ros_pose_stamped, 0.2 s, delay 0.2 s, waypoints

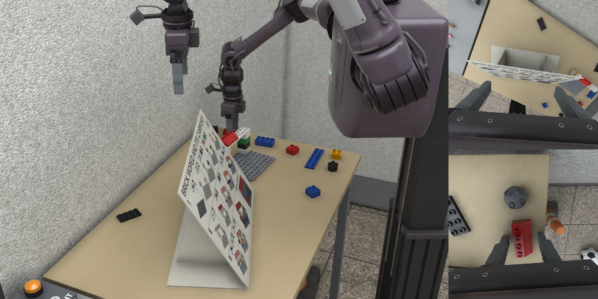R 368 -590 20, 0 0 -100, -33 -94 0, 49. L 484 -12 445, 0 0 -100, 0 -100 0, 110. Base. Camera 367 1148 902, 2 -87 -48, -100 -1 -1
right_pose: {position: {x: 0.3683, y: -0.5897, z: 0.0201}, orientation: {x: -0.986, y: 0.167, z: 0.001, w: 0.001}}
right_gripper: {position: 0.0489}
left_pose: {position: {x: 0.4840, y: -0.0115, z: 0.4452}, orientation: {x: -1.000, y: 0.000, z: 0.001, w: 0.001}}
left_gripper: {position: 0.1100}
base: {forward: 0.0000, left: 0.0000, turn_left: 0.000}

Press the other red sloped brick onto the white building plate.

right_pose: {position: {x: 0.3685, y: -0.5898, z: 0.0128}, orientation: {x: -0.986, y: 0.167, z: -0.001, w: 0.001}}
right_gripper: {position: 0.0119}
left_pose: {position: {x: 0.4835, y: -0.0115, z: 0.4453}, orientation: {x: -1.000, y: 0.000, z: 0.001, w: 0.001}}
base: {forward: -0.0002, left: 0.0002, turn_left: 0.000}
